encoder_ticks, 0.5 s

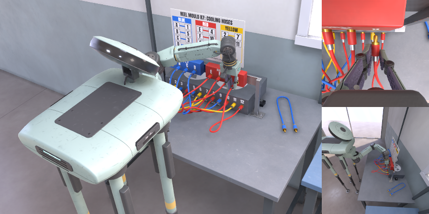R joints -41 110 74 102 -103 -96 -65, 720 -117 205, 20 0 -98, 0 -100 0, 16. Torso joints 612. Base. Camera -615 -770 1210, 61 52 -60, 58 -81 -11
1586,3304,2887,3208,874,956,1308,16,612,0,0,2048

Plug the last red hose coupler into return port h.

1612,3296,2903,3153,900,959,1343,0,612,0,0,2048
